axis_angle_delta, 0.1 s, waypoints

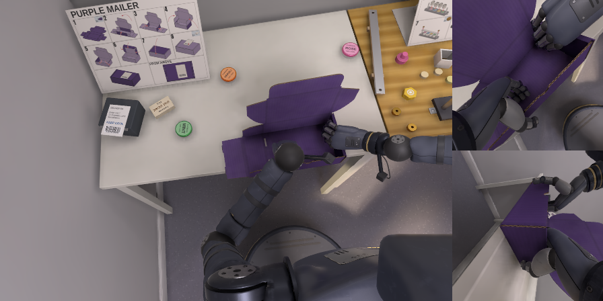R 496 -117 844, 70 6 -71, -2 100 7, 9, tips 12 31 124, 21 55 124, 5 55 125, -13 56 121, -28 59 109. L 403 42 846, -28 2 -96, -94 19 28, 50, tips 15 -15 125, 21 -80 125, 4 -79 125, -13 -79 122, -28 -80 109. Base. Camera 137 198 1772, 35 4 -94, -11 -99 -8

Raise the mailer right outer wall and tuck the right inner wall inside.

right position: 0.2 0.0 0.5; rotation: 0.04 0.93 0.37 0.4; gripper: 1.3; thumb: 0.0 -0.2 0.0; index: 0.0 0.4 0.0; middle: 0.0 0.2 0.0; ring: 0.0 0.2 0.0; little: 0.0 0.4 0.0
left position: -0.3 0.3 -0.8; rotation: 0.44 0.88 0.17 1.6; gripper: 5.0; thumb: 0.0 0.0 0.0; index: -0.1 0.0 0.0; middle: -0.1 -0.1 0.1; ring: 0.1 0.0 0.0; little: 0.0 0.0 0.0
base: 0.0 0.0 0.0
